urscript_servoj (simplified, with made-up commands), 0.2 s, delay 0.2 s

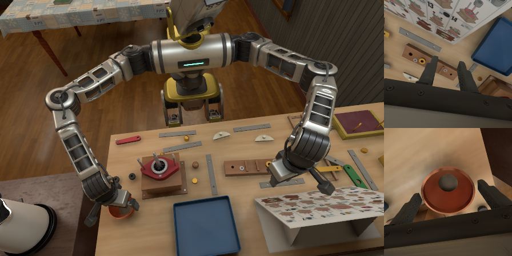R joints 96 50 -112 79 -83 73 42, 511 -329 63, 0 0 -100, -26 -97 0, 110. L joints 101 31 -90 67 -83 98 50, 550 203 223, 0 0 -100, 23 -97 0, 39. Torso joints 384. Base. Camera 745 -62 827, -57 3 -82, 12 99 -4
right: servoj([1.6723, 0.8698, -1.9569, 1.3752, -1.4409, 1.2805, 0.7376])
right: rq_move(0)
left: servoj([1.7591, 0.5396, -1.5762, 1.1779, -1.4569, 1.7177, 0.8793])
left: rq_move(165)
set_torso([0.384])
set_base([0.000, 0.000, 0.0000])

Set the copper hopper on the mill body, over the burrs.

right: servoj([1.6719, 0.8696, -1.9567, 1.3751, -1.4411, 1.2807, 0.7423])
right: rq_move(59)
set_base([0.000, 0.000, 0.0001])
